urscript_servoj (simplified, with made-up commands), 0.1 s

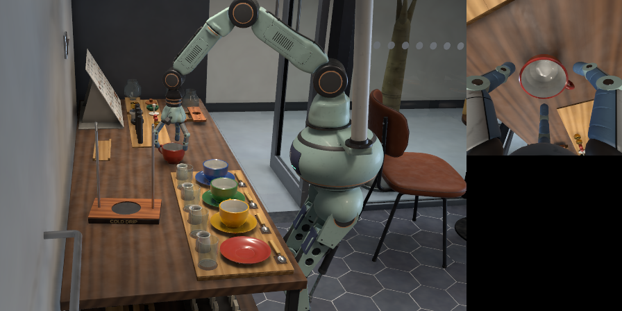R joints 10 45 92 2 37 31, 528 -99 78, 0 0 -100, 73 -68 0, 103, tips 0 -60 147, 52 30 147, -52 30 147. Torso joints 304. Base. Camera 499 1905 834, -9 -92 -37, -100 8 5
servoj([0.1798, 0.7838, 1.6092, 0.0312, 0.6523, 0.5464])
rq_move(70)
set_thumb([0.000, -0.060, 0.147])
set_index([0.052, 0.030, 0.147])
set_middle([-0.052, 0.030, 0.147])
set_torso([0.304])
set_base([0.000, 0.000, 0.0000])

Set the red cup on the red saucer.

servoj([0.1788, 0.8169, 1.6042, 0.0295, 0.6246, 0.5545])
rq_move(74)
set_thumb([0.000, -0.056, 0.147])
set_index([0.049, 0.029, 0.147])
set_middle([-0.049, 0.028, 0.147])
